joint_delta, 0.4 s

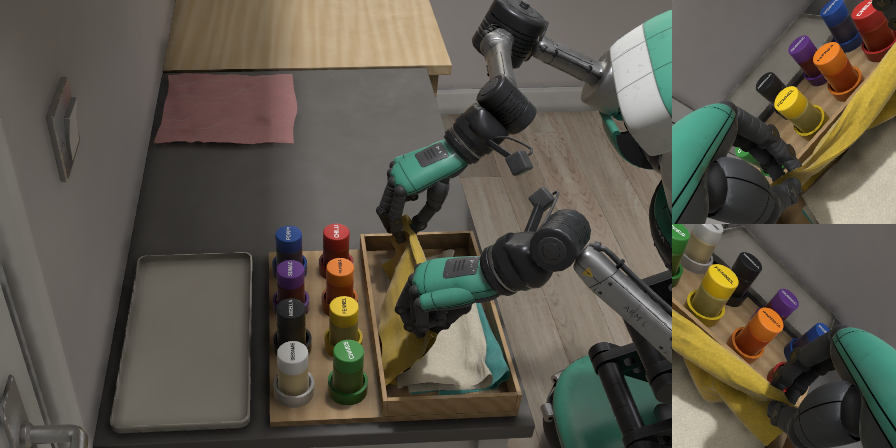R joints 140 16 -87 95 -109 81 -109, 608 82 99, 14 4 -99, 97 18 14, 0, tips 16 43 123, 23 58 125, 6 57 125, -10 43 56, -22 42 50. L joints 126 74 -70 111 87 -74 21, 604 269 100, 12 -4 -99, -94 31 -13, 0, tips 16 -42 123, 24 -57 125, 6 -56 124, -10 -43 56, -22 -42 51. Torso joints 34. Base. Camera 777 1008 863, -6 -78 -63, -100 6 1

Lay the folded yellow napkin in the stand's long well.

R499518492576470507560500t500511496i499492497m500493497r500500500l501499501 L479564506574502541514500t500489496i499507498m499505497r500500500l500500500 B500500500
